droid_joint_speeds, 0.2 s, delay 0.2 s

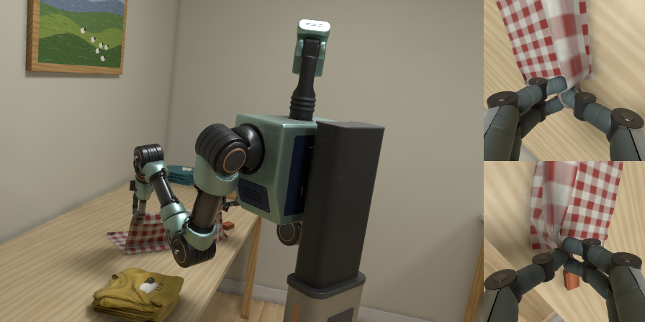R joints 14 -7 121 4 -111 -9, 514 -173 148, 39 18 -90, 89 15 42, 0, tips 0 -6 142, 12 6 145, -12 6 144. L joints 17 -7 118 1 -112 -20, 529 179 148, 38 -14 -91, -85 34 -41, 0, tips 0 6 143, 12 -5 144, -12 -7 144. Torso joints 711. Base. Camera -729 905 646, 72 -66 -19, -65 -75 12

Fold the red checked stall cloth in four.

[-0.18, 0.01, 0.22, 0.10, 0.00, -0.03, 1.00, 0.000, 0.000, 0.000, 0.000, 0.000, 0.000, 0.000, 0.000, 0.000, -0.17, 0.00, 0.24, 0.02, -0.03, 0.02, 1.00, 0.000, 0.000, 0.000, 0.000, 0.000, 0.000, 0.000, 0.000, 0.000, 0.000, 0.000, 0.000, 0.00]
